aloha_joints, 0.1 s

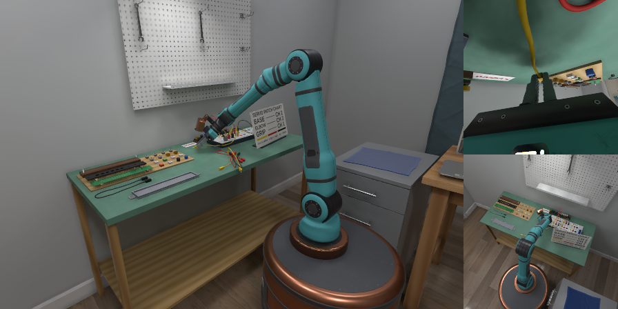R joints 1 9 117 63 43 -105, 764 130 787, 42 61 -68, -85 52 -6, 10. Base. Camera -418 1000 1252, 68 -65 -34, -70 -72 -2
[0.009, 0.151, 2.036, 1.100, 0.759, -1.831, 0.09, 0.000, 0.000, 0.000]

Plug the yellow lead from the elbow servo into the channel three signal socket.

[-0.014, 0.105, 2.019, 0.985, 0.668, -1.856, 0.06, 0.000, 0.000, 0.000]
